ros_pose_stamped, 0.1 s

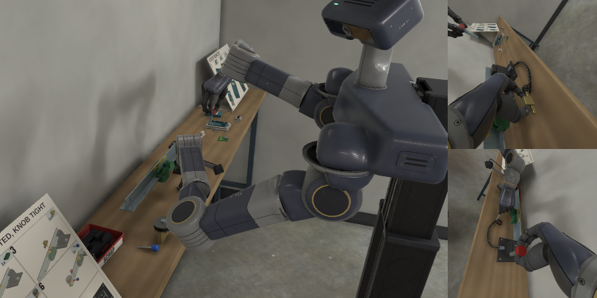R 498 -423 223, 17 0 -99, 41 91 7, 18, tips 15 29 124, 24 62 125, 5 63 125, -10 43 56, -22 41 51. L 516 -171 49, 34 1 -94, 1 100 1, 8, tips 15 -30 124, 15 -61 125, 6 -44 66, -9 -41 58, -21 -39 53. Base. Camera 133 860 721, 21 -87 -44, -96 -26 5
right_pose: {position: {x: 0.4984, y: -0.4229, z: 0.2231}, orientation: {x: 0.210, y: 0.974, z: 0.020, w: 0.083}}
right_gripper: {position: 0.0185}
right_thumb: {thumb_x: 0.0145, thumb_y: 0.0291, thumb_z: 0.1244}
right_index: {index_x: 0.0239, index_y: 0.0618, index_z: 0.1248}
right_middle: {middle_x: 0.0055, middle_y: 0.0634, middle_z: 0.1253}
right_ring: {ring_x: -0.0100, ring_y: 0.0431, ring_z: 0.0559}
right_little: {little_x: -0.0217, little_y: 0.0414, little_z: 0.0513}
left_pose: {position: {x: 0.5156, y: -0.1714, z: 0.0490}, orientation: {x: 0.006, y: 0.985, z: 0.004, w: 0.175}}
left_gripper: {position: 0.0081}
left_thumb: {thumb_x: 0.0151, thumb_y: -0.0297, thumb_z: 0.1238}
left_index: {index_x: 0.0154, index_y: -0.0615, index_z: 0.1251}
left_middle: {middle_x: 0.0064, middle_y: -0.0441, middle_z: 0.0656}
left_ring: {ring_x: -0.0095, ring_y: -0.0408, ring_z: 0.0579}
left_little: {little_x: -0.0210, little_y: -0.0394, little_z: 0.0526}
base: {forward: 0.0000, left: 0.0000, turn_left: 0.000}

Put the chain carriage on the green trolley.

right_pose: {position: {x: 0.4981, y: -0.4229, z: 0.2234}, orientation: {x: 0.210, y: 0.974, z: 0.020, w: 0.084}}
right_gripper: {position: 0.0038}
right_thumb: {thumb_x: 0.0164, thumb_y: 0.0490, thumb_z: 0.1184}
right_index: {index_x: 0.0223, index_y: 0.0528, index_z: 0.1218}
right_middle: {middle_x: 0.0057, middle_y: 0.0542, middle_z: 0.1219}
right_ring: {ring_x: -0.0101, ring_y: 0.0434, ring_z: 0.0557}
right_little: {little_x: -0.0210, little_y: 0.0405, little_z: 0.0521}
left_pose: {position: {x: 0.5156, y: -0.1708, z: 0.0930}, orientation: {x: -0.002, y: 0.985, z: 0.006, w: 0.174}}
left_gripper: {position: 0.0000}
left_thumb: {thumb_x: 0.0161, thumb_y: -0.0433, thumb_z: 0.1200}
left_index: {index_x: 0.0175, index_y: -0.0484, index_z: 0.1209}
left_middle: {middle_x: 0.0064, middle_y: -0.0441, middle_z: 0.0640}
left_ring: {ring_x: -0.0096, ring_y: -0.0410, ring_z: 0.0575}
left_little: {little_x: -0.0208, little_y: -0.0399, little_z: 0.0519}
